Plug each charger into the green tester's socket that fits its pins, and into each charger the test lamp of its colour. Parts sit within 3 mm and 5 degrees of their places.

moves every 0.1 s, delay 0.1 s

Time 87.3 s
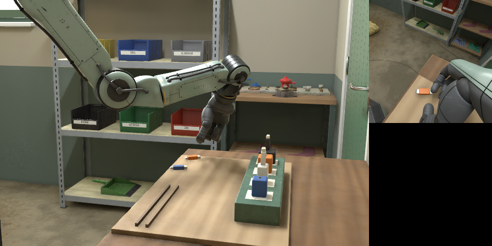C511 R509580583463591480506524597015t522532628i523580631m508552589r486549580e453531535

R492508515516479496500
R493511511513483497500
R495513507509489497500
R497513504505494498500
R498508501
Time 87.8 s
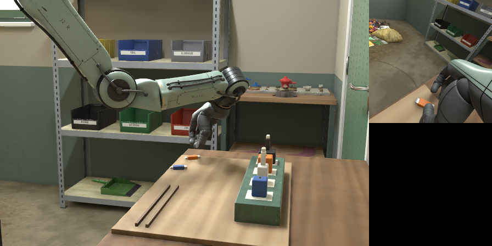C511 R505586590475596492474501597015t522532628i523580631m508552589r486549580e452531535

R499502500501500500500
hold
hold
R500504500
R499508500
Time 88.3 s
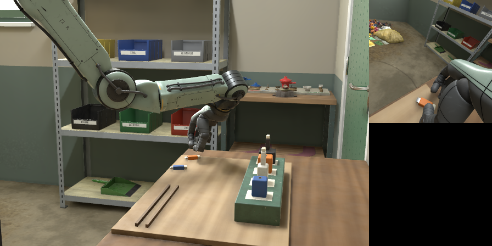C511 R505587590475597493474500597015t522532628i523580631m508552589r486549580e452531535

R498512499500499500500
R498515499
R499514500
R499510500
R499505499
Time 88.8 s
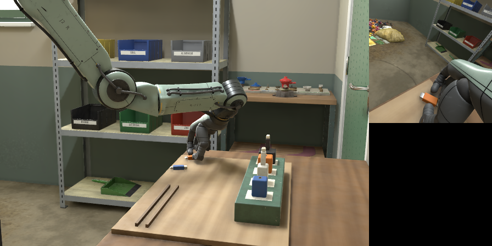C511 R504594590475597493473500596015t522532628i523580631m508552589r486549580e452531535

hold
R500500500
hold
Rt500502500i500498500
Rt500505500i501495500
hold
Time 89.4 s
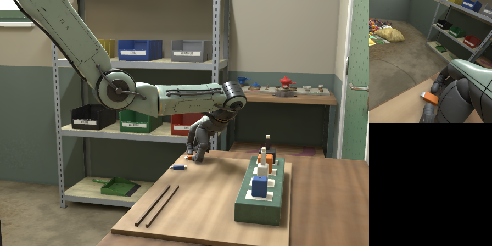C511 R504594590475597493473500596014t523533628i523579630m508552589r486549580e452531535

Ri501495500
Rt500502500i500495500
Ri500495500
Rt499502500i500495500
Rt500499500i500499500
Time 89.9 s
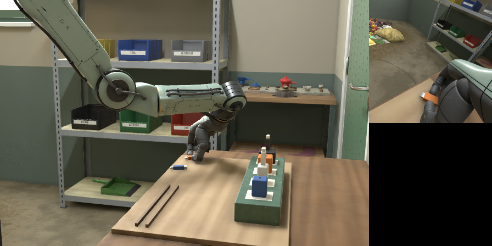C511 R504594590475597493473500596005t522537629i524571631m508552589r486549580e452531535

Rt500503499i501497498m500500499r500500499
Rt501507497i502494496m500500496r500500496
R500499499t501509496i502492495
R500494499i501492496m500500496r500500496
R502488497501501498500t501509497i501490496m500500496r500500497
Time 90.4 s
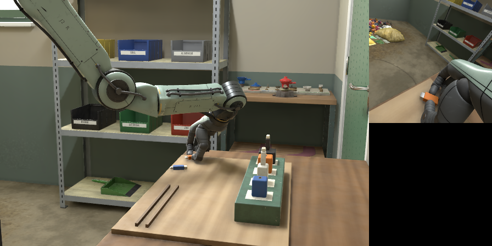C511 R504593590475597493473500596003t523539627i525570630m508552585r486549575e452531535

R506482490504501494500m500500496r500500497
R509478482508502491500m500500496r500501497
R515478474511503486500i502490495m500500496r500501497
R519480467512505481500
R522482462512506477500m500501497r500501497
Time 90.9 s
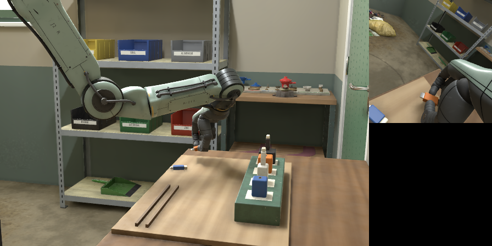C511 R512582579498600509478490597003t522539628i525570631m508552578r486550571e442538525

R524484458512507473500
R525485457510508471500
R525485458508509471500m500501499r500501499
R526486459505510471500
R526487459503512470500
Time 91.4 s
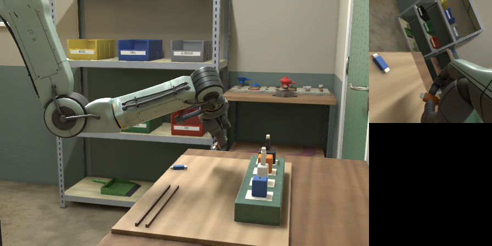C511 R528573557550584522486483598004t522539628i525570631m508554576r486551568e424546515

R527487459500513470500
R527487460498515471500
R528487462497516472500
R528488462495517473500
R524493467493516477500
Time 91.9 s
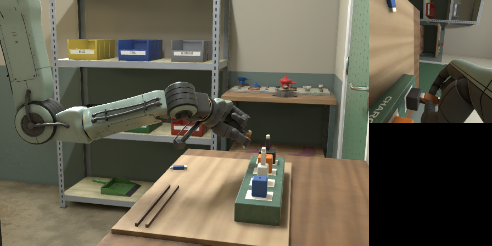C511 R544564535589546500505489599004t522539628i525570631m508554576r486551568e410548513

R520498473493514482500
R515502481495511487500
R508507489497507493500
R503506495499503497500
R501503499
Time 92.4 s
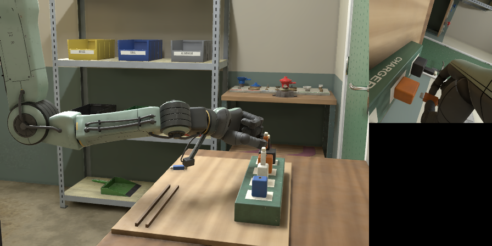C511 R551564525595527482520494598004t522539628i525570631m508554576r486551568e407549514

R500501500500501499500
hold
R500500500
hold
R501501500500499500500
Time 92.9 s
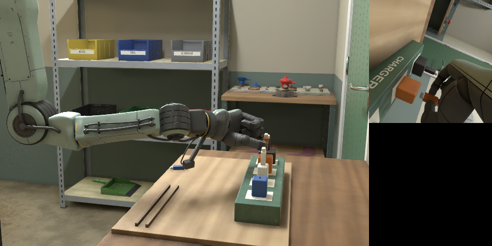C511 R551564525595526482521494598004t522539628i525570631m508554576r486551568e407549514

R500502500500497500500
R500503500
R500505500500499500500
R500506500
R500506500
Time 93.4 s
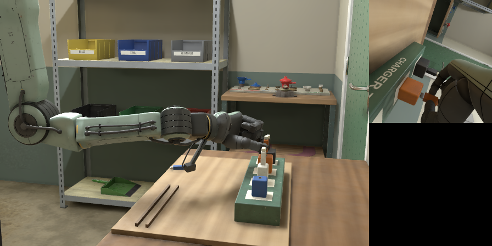C511 R551566525595526484518494598004t522539628i525570631m508554576r486551568e408549513

R500504500t502509496
hold
hold
R499502500t502511496i501489494
R499504500t503512495i502488493
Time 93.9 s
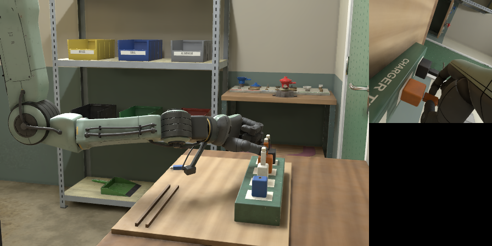C511 R552567525595526484518494598004t523539628i525570631m508554576r486551568e408549513

R500505500
R500506500
hold
R499505500500500501500
hold
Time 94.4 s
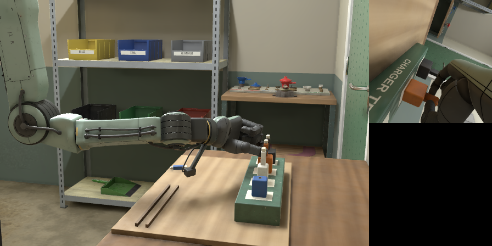C511 R551568525595525484518494598004t523539628i525570631m508554576r486551568e408549513

hold
R500503500t501506498i500493497
R500501500t500499500i500499500
R500500500i500501500
hold
Rt500499500i500501500
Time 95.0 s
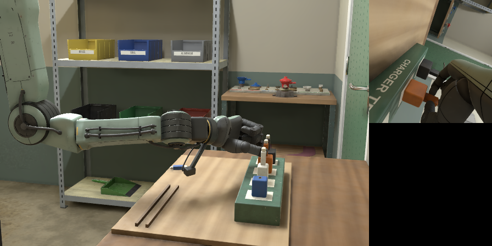C511 R551568525595526484518494598006t522538628i525571631m508554576r486551568e408549513

Rt500498500i500501500
Rt501494500i500505499m500500501r500500501
Rt500493500i499510499m500499506r500498505
Rt500496500i499508499m500499507r500499506
Rt500500501i499503500m500500507r500499507
R499499500i499500500m500500507r500499506
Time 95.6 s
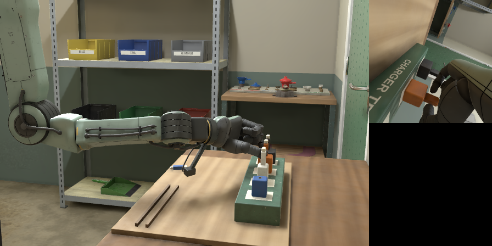C511 R551568525595526484518494598017t522531628i524581630m508553582r486550573e408549513

R495497501t500501500m500499506r500499505
R490494502500499501500r500499503
R482492505501497503500
R475492508503495505500
R470496512506491511500
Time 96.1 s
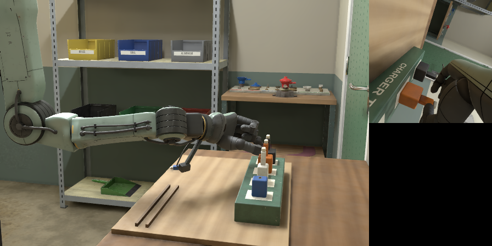C511 R547566526595528487516494599015t522532629i523580630m508552589r486548579e404549514

R469499516507487516500m499500501
R470504518507485522500
R472507520507485526500
R473508521505486529500
R474509522503487530500
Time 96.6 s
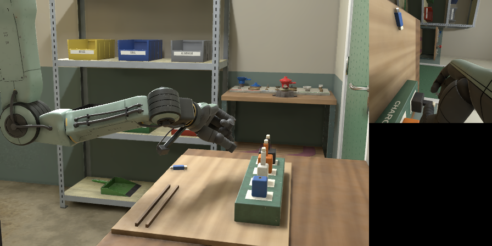C511 R528568537577562515495482598015t522532629i523580630m507552590r486548579e406549513

R474509523500489531500
R474509524498491532500
R475509525495492532500
R475510526493494532500
R475511526490496532500
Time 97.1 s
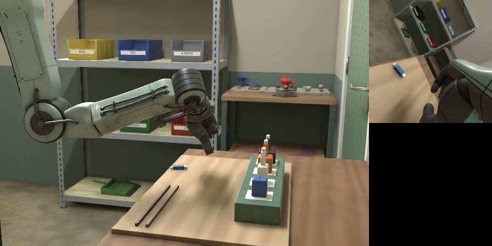C511 R511575551527594521489481598015t522532629i523580630m507552590r486548579e422546514

R475512526488497531500
R477513524488498526500
R480516519489499521500
R486517512492499514500
R492515507496500508500
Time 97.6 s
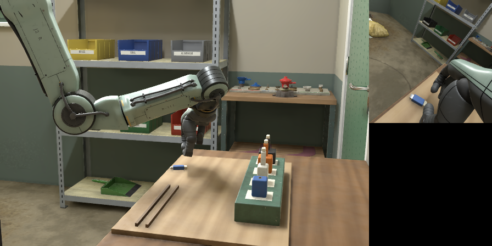C511 R496583562479598500491498600015t522532629i523580630m507552590r486548579e433543520

R496509504
R499503501500500500500
hold
R500500500500500500500
hold
R500503500
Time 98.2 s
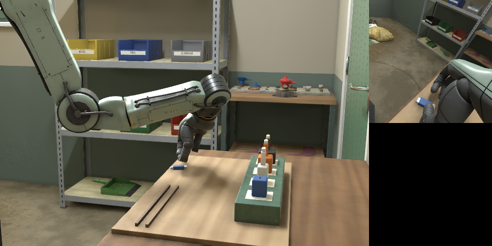C511 R495587563474597498492500600015t522532629i523580630m507552590r486548579e433543520

R499508499
R498513499
R498516500
R498514500
R498510500
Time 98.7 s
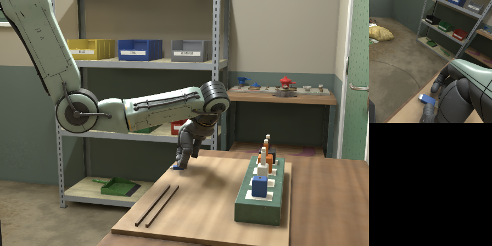C511 R494592563474596498492500600015t522532629i523580630m507552590r486548579e432543520

hold
hold
hold
R500500500t500502500i500499500
Rt500505500i500495500
hold
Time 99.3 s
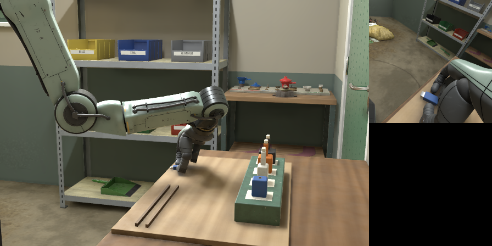C511 R494594563474597498492500600013t522534628i523579630m507552590r486548579e432543520

Ri501495500
Rt500502500i501495500
Ri501495500
Rt500502500i500495500
Rt500503500i500498500
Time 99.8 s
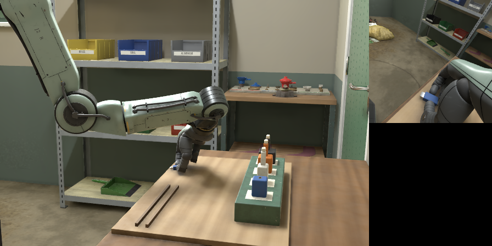C511 R494594563474597498492500600005t522538629i524572631m507552590r486548579e432543520

Rt500501499i500497498m500500499
Rt500505497i501494496m501500496r500500497
R500500500t501508496i502491495r500500496
R500495499m500500496
R501488496501500498500t501509497i502490496m500500496r500500497
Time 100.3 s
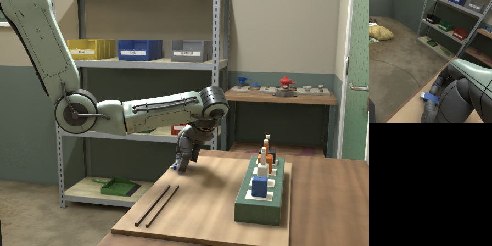C511 R494594563474597498491500600003t522539628i525570630m508552585r486548576e432543520

R505482490504500495500m500500496r500500497
R509479481506501492500m500500496r500500497
R514478470509501487500t501510496m500500496r500501497
R518480462512501482500
R520483456512502479500m500500497r500501497
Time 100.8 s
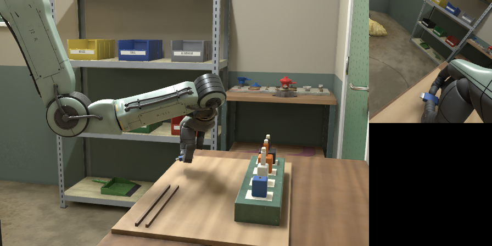C511 R501583551495599512492487599003t522539628i525570631m508552579r486549571e427545514

R521486453510503477500
R522487453509504475500m500501498r500501497
R523488454507505474500
R523488454504507473500
R523488455502508473500m500501499r500501499
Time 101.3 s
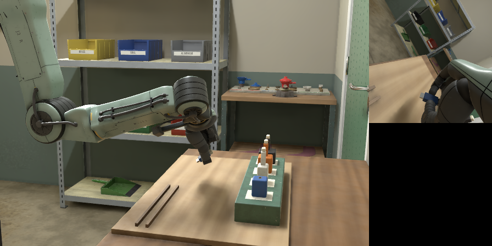C511 R515574526542587526491476597003t522539628i525570631m508553576r486550568e418547508

R522489456500509474500
R523489456498511474500
R524489457496512474500
R524489457494513475500
R524490458492515476500
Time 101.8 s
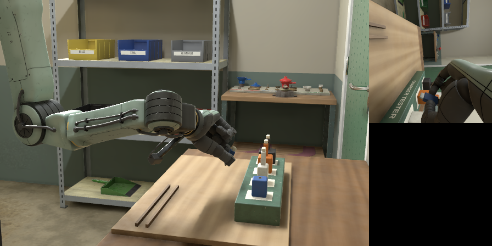C511 R529566501582556510500483598004t522539628i525570631m508554576r486551567e412548506

R524491460491515477500
R521495466492514481500
R517500473493512486500
R511504482494509491500
R506507490496505495500
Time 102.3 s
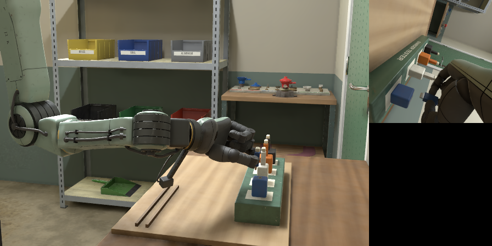C511 R540563483594530486517493598004t522539628i525570631m508554576r486551567e410548507

R503506496
hold
R500500500500501500500
hold
hold
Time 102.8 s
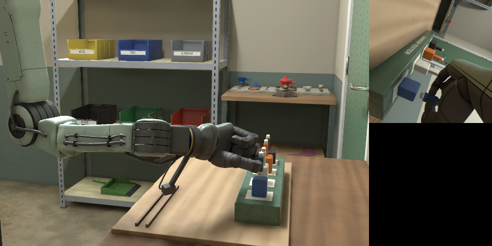C511 R541564481595526482521494598004t522539628i525570631m508554576r486551567e409548507

R500501501502500499500
R501502501503500497500t502509497
R501504501502500497500
R500506501501499499500
R500506501501499499500
